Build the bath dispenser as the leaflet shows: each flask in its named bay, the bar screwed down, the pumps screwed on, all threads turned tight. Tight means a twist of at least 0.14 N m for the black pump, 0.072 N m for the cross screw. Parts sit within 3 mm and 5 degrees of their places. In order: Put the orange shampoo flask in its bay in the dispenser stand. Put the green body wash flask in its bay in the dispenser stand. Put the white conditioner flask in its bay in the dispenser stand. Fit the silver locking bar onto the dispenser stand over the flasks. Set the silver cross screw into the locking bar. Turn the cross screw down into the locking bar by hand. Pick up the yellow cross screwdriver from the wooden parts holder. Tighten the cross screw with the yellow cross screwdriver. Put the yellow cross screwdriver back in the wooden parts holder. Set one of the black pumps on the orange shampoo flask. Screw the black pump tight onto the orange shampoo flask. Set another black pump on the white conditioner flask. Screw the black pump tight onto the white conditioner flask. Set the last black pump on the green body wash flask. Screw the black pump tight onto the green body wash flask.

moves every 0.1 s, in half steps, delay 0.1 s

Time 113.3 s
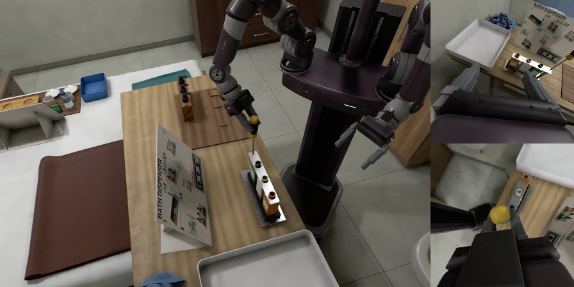C550 R522692430547578458433501426033e525587473 L594685388428554456448500585094e641586427

R502506501
R502502501499502502500
R501502503499512502500
R501502503500524500500
R500502500500532500500
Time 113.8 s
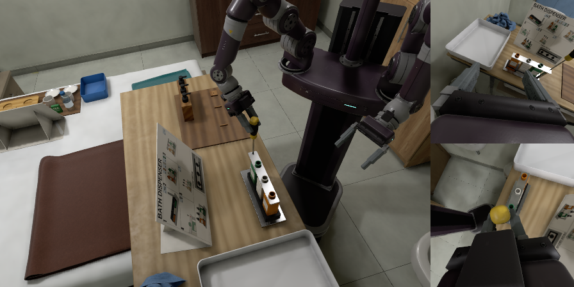C550 R522692430543577454427500432033e525587474 L594685389428554456448500585094e641586427

R500502500502534501500
R500502500502532501500
R500502500503532499500
R499502502503532499500
R499502502503532499500
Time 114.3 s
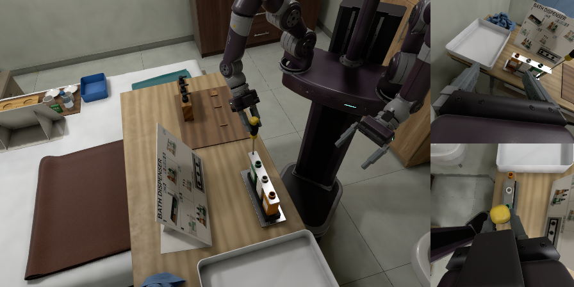C550 R522692430528577443410500457033e528584476 L594685389428554456448500585094e641586427

R499502502503534499500e521490507
R501502503503534499500 Le498500495
R501502503503532499500
R499502502503532499500
R499502502503528499500
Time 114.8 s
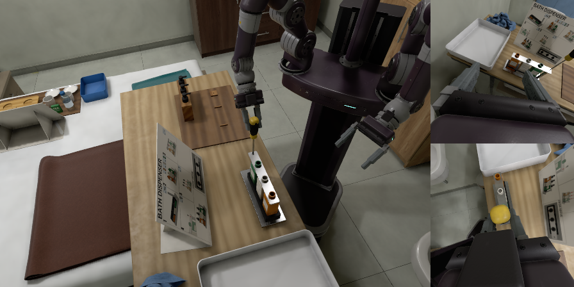C550 R522692430508577437401500487033e533582477 L594685389428554456448500585094e640586426

R501502503503522499500
R501502503503512499500
hold
hold
R502502501503490499500
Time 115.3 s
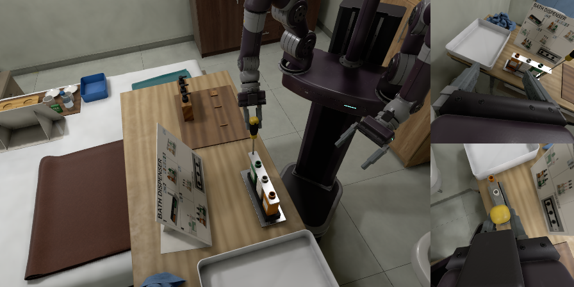C550 R522692430504577437400500494033e535581477 L594685389428554456448500585094e640586426

R502502501503480499500
R501498503500484500500
R501494503
R502482501
R498476504504500502500e528484515
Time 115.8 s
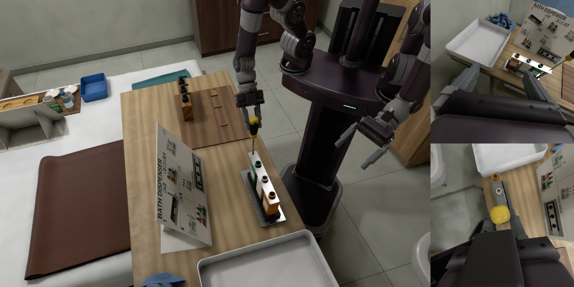C550 R522690430510578438401501485033e535581478 L593685388428554456448500585094e640586426

R480494516511502504500
R459518530520506509500
R443542542530508512500
R440558551534508512500
R441568561536508513500
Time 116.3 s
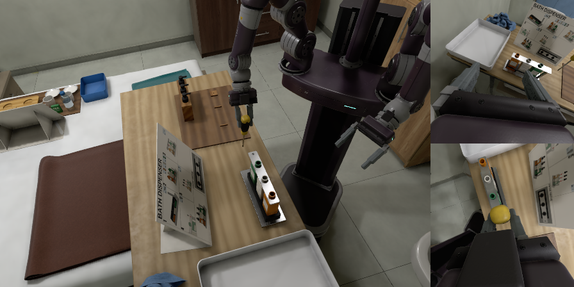C550 R509700440501590457401496490033e532582478 L594685389428554456448500585094e641586427

R446572569538508514500
R457574574539508512500
R466576579540506510500
R471574582540504510500
R478570586539504508500
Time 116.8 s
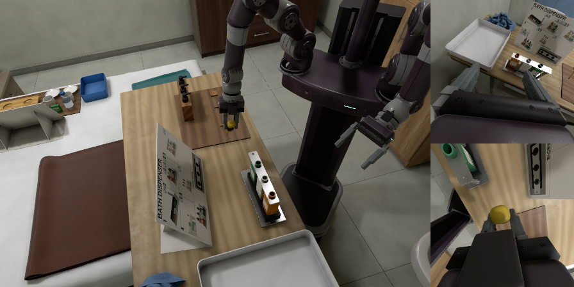C550 R499718458491599488401490492033e520594474 L593685388428554456448500585094e641586427

R488564592540502506500e467554489
R496560594540500506500
R500556591540500506500
R505554594541500504500
R510552594541498504500
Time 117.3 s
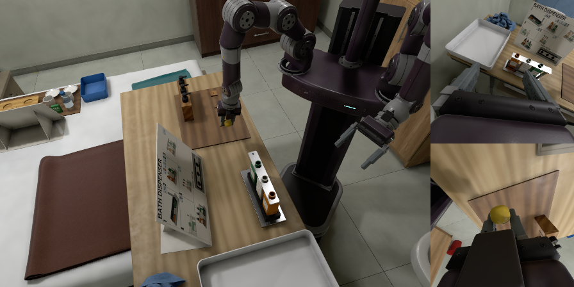C550 R497736485487595527401489489033e511609471 L594685389428554456448500585094e641586427

R517550594542498502500
R521544591540496502500
R526542590540496502500
R531542590541496500500
R534542584539496499500
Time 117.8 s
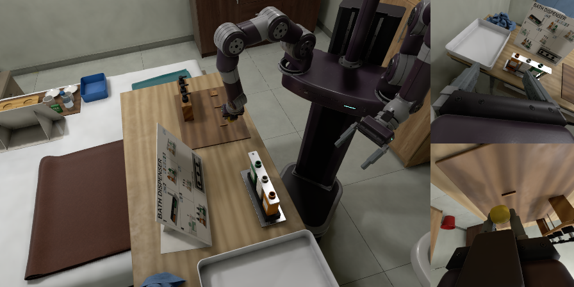C550 R503748508485580559402494483033e504631470 L594685389428554456448500585094e641586427

R535540574535496499500
R531538560529496497500
R521536537519496499500
R512534516
R507524504
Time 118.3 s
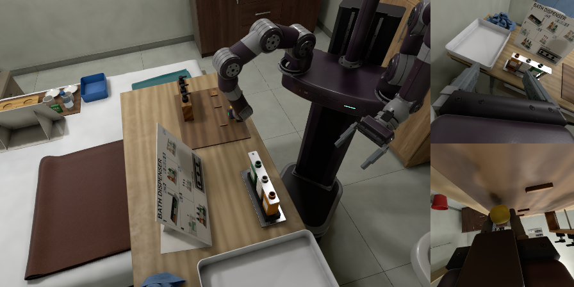C550 R508757519484568571402499480033e502651470 L593685389428554456448500585094e641586427

R504514502
hold
hold
hold
R503498499500500500519
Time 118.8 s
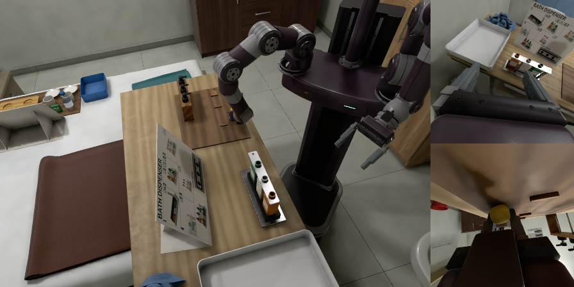C550 R508759519484568571402499480033e502653470 L593685389428554456448500585094e640586427

hold
hold
hold
R502494501
R503486499
R504468493
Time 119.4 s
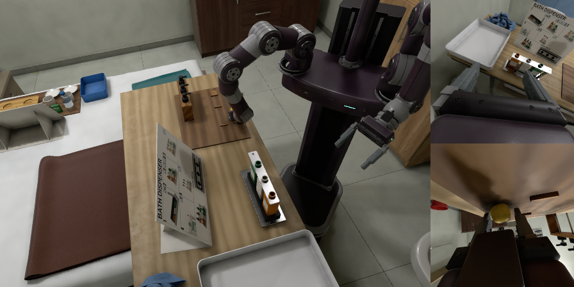C550 R508758518484568571402499479052e502652470 L593685389428554456448500585094e640586427

R504450489502502501500
R496438491500514509504
R487436499498534524500
R479442509497550535500
R474448513496556541500
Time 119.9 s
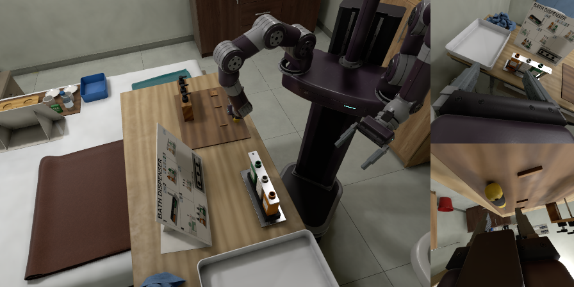C550 R506745517488568573401487496056e503636470 L594685388428554456448500585094e640586427

R473452515498558542500
R476456514499560543500
R477460513499562543500
R480466512498560542500
R481470510498560540500
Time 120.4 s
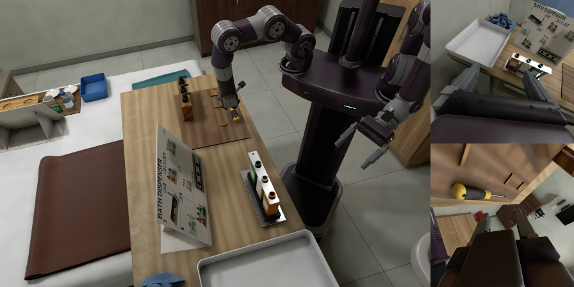C550 R499733521503568573430450550056e502624479 L593685389428554456448500585094e641586427

R481472510498560540500
R484476509498560540500
R486478508499562538500
R486478508500562537500
R484482505500562537500
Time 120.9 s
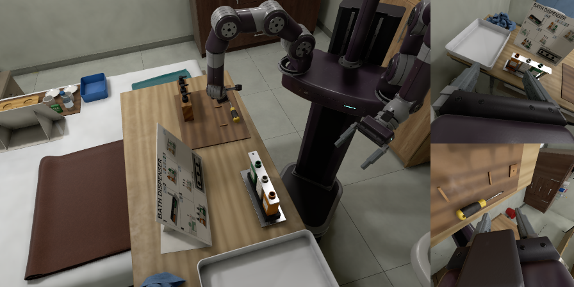C550 R494726523518573566489435575056e502618487 L593685389428554456448500585094e641586427

R482486504500562537500
R478486502500562537500
R478488499499562536500
R476488498499562536500
R473488499500562534500
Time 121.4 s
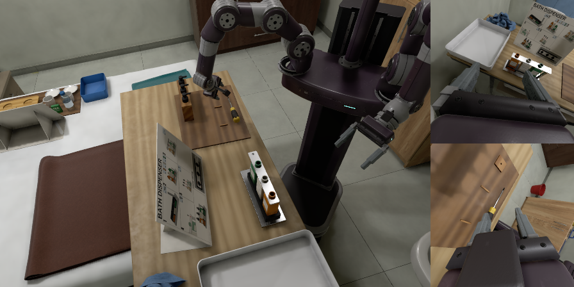C550 R488723523527581552553442562056e502614494 L593685389428554456448500585094e641586427

R470488497500562534500e496488523
R468488496500564534500e496490523
R466488495499564531500e498492524
R462490495497564530500e500496525
R454490493494564531500e498498524
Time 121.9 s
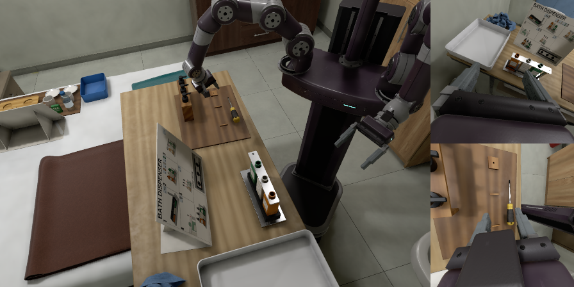C550 R478721522528589535592465517056e502612500 L593685389428554456448500585094e640586426

R449492493494566531500e496502523
R446492495495566529500e496502523
R448492499495566527500e496504523
R447488501495566527500e496502523
R443490503494566528500
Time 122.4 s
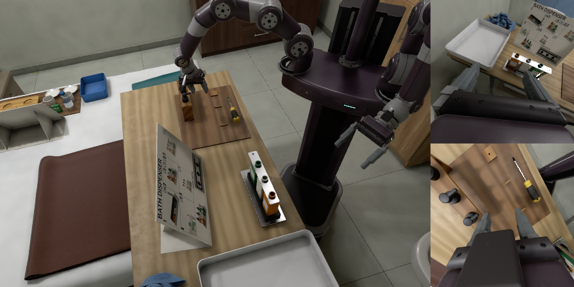C550 R464719521519597516590489459056e501613506 L593685389428554456448500585094e640586426

R442492507492566527500
R440494510489564524500
R440498513489560524500
R453506511491546520500
R476516507493526512500
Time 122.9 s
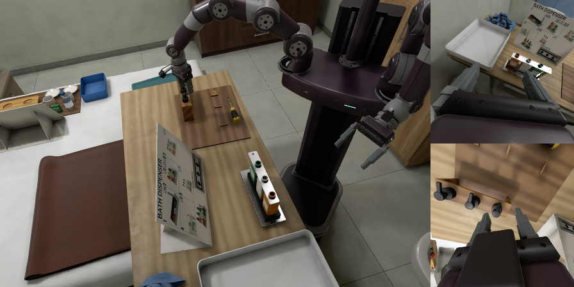C550 R449718523504600502558499419056e499617513 L593685389428554456448500585094e640586426

R492516502497510505500
hold
hold
hold
hold
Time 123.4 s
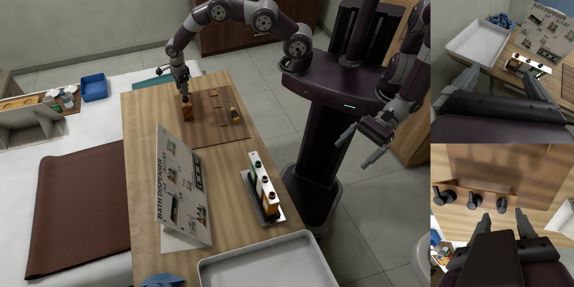C550 R447721524500600500552500414056e498618513 L593685389428554456448500585094e640586426

hold
R505498498
hold
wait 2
R502504501
R504512502
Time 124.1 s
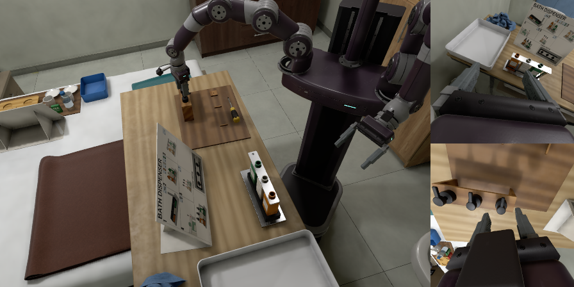C550 R447721523500600500552500415056e498618513 L593685389428554456448500585094e640586426

R504526505
R504538505
R505546503
R503546499
R503538499
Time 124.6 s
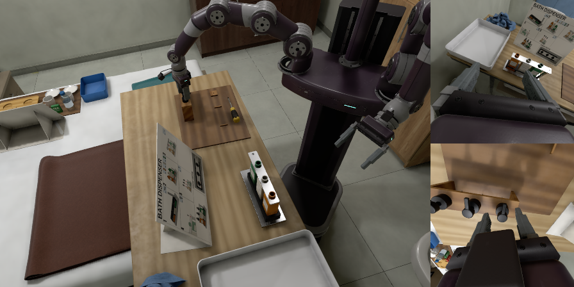C550 R448732524501600500552499414056e496626514 L593684389428554456448500585094e640586426

R503524499
R503510499
hold
hold
R502496501500500500460
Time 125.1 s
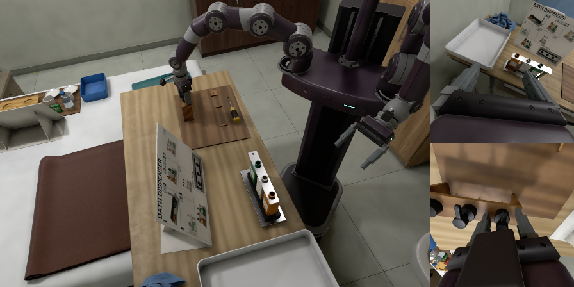C550 R448735524500600500552500415056e495628514 L593685389428554456448500585094e640586426

R502498501500500500460
R502498501500500500460
R503498499500500500469
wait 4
R502494501 L503496499
R502482501e500484500 L503484499e501486503
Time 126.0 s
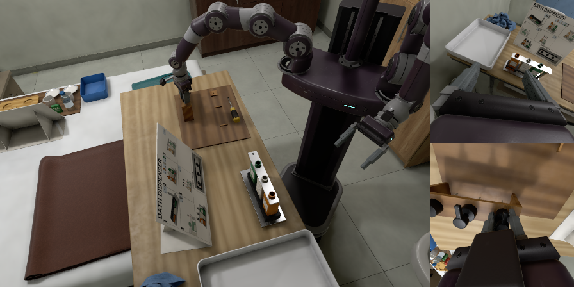C550 R448735524501600500552500415031e495628514 L593684389428554456448500585094e640586426

R502466501e498468499 L503468499e500468500
R503452499e498456499 L503454499e500454500
R503444499e501448498 L504446500e501448507
R503440499e503446499 L504442502e503444511
R503448499e500452500 L502448501e502450505
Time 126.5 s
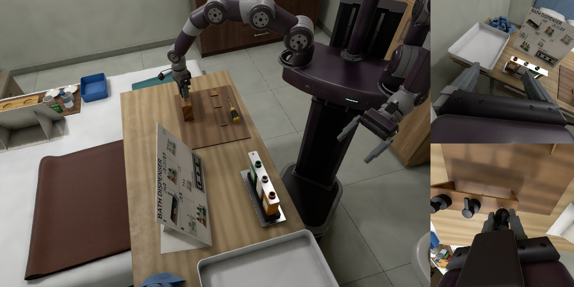C550 R447724524501600500552500415031e496616514 L594674389428554456448500585094e641574428

R502450501e500454500 L503452499e499452502
R502454501e500456500 L503454499e500456500
R503456499e500458500 L503458499e499458497
R503462499e498464499 L503464499e496462491
R503476499e497476501 L503478499e494476485
